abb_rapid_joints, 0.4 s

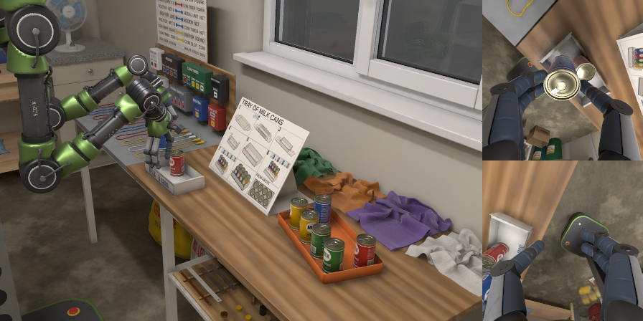R joints 8 -11 137 25 -93 149, 402 -218 993, 0 0 -100, -84 -54 0, 56, tips 0 -37 146, 12 36 146, -12 37 147. L joints -15 11 110 19 -86 154, 538 64 981, 0 0 -100, 71 -71 0, 46, tips 0 32 145, 12 -31 146, -12 -31 146. Torso joints 679. Base. Camera -206 -1531 1638, 52 75 -41, 83 -56 1
T_ROB_R: MoveAbsJ [7.7,-11.1,137.3,24.8,-93.3,148.5], vmax, fine, tool0;
T_ROB_R: g_MoveTo 56.5;
T_ROB_R: Set_thumb [0.0,-37.1,145.9];
T_ROB_R: Set_index [11.5,36.1,146.4];
T_ROB_R: Set_middle [-11.5,36.8,146.9];
T_ROB_L: MoveAbsJ [-14.6,10.9,110.4,19.1,-85.6,154.4], vmax, fine, tool0;
T_ROB_L: g_MoveTo 46.2;
T_ROB_L: Set_thumb [0.0,32.3,145.0];
T_ROB_L: Set_index [11.5,-30.9,146.0];
T_ROB_L: Set_middle [-11.5,-31.2,146.4];
Set_torso [678.9];
Set_base [0.0,0.0,0.0];

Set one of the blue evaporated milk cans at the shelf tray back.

T_ROB_R: g_MoveTo 56.2;
T_ROB_R: Set_index [11.5,35.7,146.4];
T_ROB_R: Set_middle [-11.5,36.3,146.9];
T_ROB_L: MoveAbsJ [-14.3,8.5,104.1,19.4,-77.3,151.7], vmax, fine, tool0;
T_ROB_L: g_MoveTo 31.7;
T_ROB_L: Set_thumb [0.0,16.4,141.6];
T_ROB_L: Set_index [11.5,-17.6,142.9];
T_ROB_L: Set_middle [-11.5,-17.1,143.1];
Set_base [0.0,-0.1,0.0];
